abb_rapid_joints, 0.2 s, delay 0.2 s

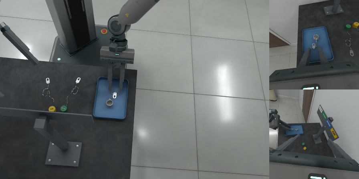R joints 82 108 -52 137 -83 63 9, 434 -466 288, 73 15 -67, 36 -91 18, 128. L joints 113 -7 -128 113 43 -41 -74, 537 -195 22, 44 -44 -79, -70 -71 0, 32. Torso joints 576. Camera 847 -447 870, -27 33 -91, 66 75 8
T_ROB_R: MoveAbsJ [82.0,108.2,-52.2,137.3,-83.4,63.3,9.3], vmax, fine, tool0;
T_ROB_R: g_MoveTo 128.0;
T_ROB_L: MoveAbsJ [113.3,-7.1,-127.6,113.1,43.2,-41.2,-73.6], vmax, fine, tool0;
T_ROB_L: g_MoveTo 31.8;
Set_torso [576.0];

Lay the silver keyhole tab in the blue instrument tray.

T_ROB_L: MoveAbsJ [114.4,-6.8,-127.2,114.0,43.9,-41.2,-73.6], vmax, fine, tool0;
